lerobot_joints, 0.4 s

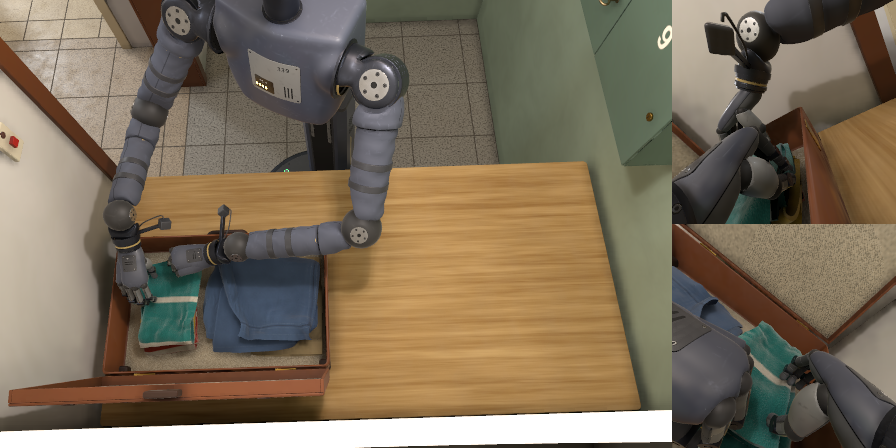R joints 26 25 -27 87 40 -55 -7, 609 -161 90, 10 10 -99, 87 48 14, 50, tips 15 15 124, 21 79 125, 4 79 125, -13 80 121, -28 82 109. L joints 45 15 -81 78 29 -13 30, 518 -145 71, 16 -46 -87, -55 70 -47, 0, tips 16 -37 125, 18 -51 126, 6 -44 66, -10 -40 59, -21 -41 53. Torso joints 798. Base. Camera 693 432 1402, -31 -16 -94, -42 91 -2
{"right_j1.pos": 25.7, "right_j2.pos": 24.6, "right_j3.pos": -26.9, "right_j4.pos": 86.7, "right_j5.pos": 39.5, "right_j6.pos": -55.2, "right_j7.pos": -6.7, "right_grip.pos": 52, "right_thumb_x.pos": 15.1, "right_thumb_y.pos": 14.7, "right_thumb_z.pos": 124.5, "right_index_x.pos": 20.9, "right_index_y.pos": 79.3, "right_index_z.pos": 125.1, "right_middle_x.pos": 4.1, "right_middle_y.pos": 79.2, "right_middle_z.pos": 125.2, "right_ring_x.pos": -12.7, "right_ring_y.pos": 79.6, "right_ring_z.pos": 121.3, "right_little_x.pos": -27.6, "right_little_y.pos": 81.9, "right_little_z.pos": 109.4, "left_j1.pos": 44.8, "left_j2.pos": 14.9, "left_j3.pos": -81.4, "left_j4.pos": 78.0, "left_j5.pos": 28.6, "left_j6.pos": -13.0, "left_j7.pos": 29.6, "left_grip.pos": 0, "left_thumb_x.pos": 16.0, "left_thumb_y.pos": -36.8, "left_thumb_z.pos": 125.3, "left_index_x.pos": 18.0, "left_index_y.pos": -50.8, "left_index_z.pos": 125.6, "left_middle_x.pos": 6.3, "left_middle_y.pos": -44.1, "left_middle_z.pos": 65.7, "left_ring_x.pos": -9.6, "left_ring_y.pos": -40.5, "left_ring_z.pos": 58.8, "left_little_x.pos": -21.4, "left_little_y.pos": -40.7, "left_little_z.pos": 53.4, "t1.pos": 798.2, "forward.pos": 0.0, "left.pos": 0.0, "turn_left.pos": 0.0}

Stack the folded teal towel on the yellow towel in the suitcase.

{"right_j1.pos": 25.7, "right_j2.pos": 24.6, "right_j3.pos": -26.9, "right_j4.pos": 86.7, "right_j5.pos": 39.5, "right_j6.pos": -55.2, "right_j7.pos": -6.7, "right_grip.pos": 51, "right_thumb_x.pos": 15.2, "right_thumb_y.pos": 14.1, "right_thumb_z.pos": 124.4, "right_index_x.pos": 21.0, "right_index_y.pos": 79.4, "right_index_z.pos": 124.8, "right_middle_x.pos": 4.1, "right_middle_y.pos": 79.1, "right_middle_z.pos": 125.1, "right_ring_x.pos": -12.8, "right_ring_y.pos": 79.7, "right_ring_z.pos": 121.3, "right_little_x.pos": -27.5, "right_little_y.pos": 82.1, "right_little_z.pos": 109.4, "left_j1.pos": 44.2, "left_j2.pos": 16.5, "left_j3.pos": -81.2, "left_j4.pos": 80.0, "left_j5.pos": 28.4, "left_j6.pos": -13.2, "left_j7.pos": 29.5, "left_grip.pos": 0, "left_thumb_x.pos": 17.1, "left_thumb_y.pos": -58.6, "left_thumb_z.pos": 117.2, "left_index_x.pos": 19.8, "left_index_y.pos": -32.4, "left_index_z.pos": 117.6, "left_middle_x.pos": 6.3, "left_middle_y.pos": -45.1, "left_middle_z.pos": 62.8, "left_ring_x.pos": -10.6, "left_ring_y.pos": -42.0, "left_ring_z.pos": 55.8, "left_little_x.pos": -21.5, "left_little_y.pos": -42.2, "left_little_z.pos": 51.2, "t1.pos": 798.2, "forward.pos": 0.0, "left.pos": 0.0, "turn_left.pos": 0.0}
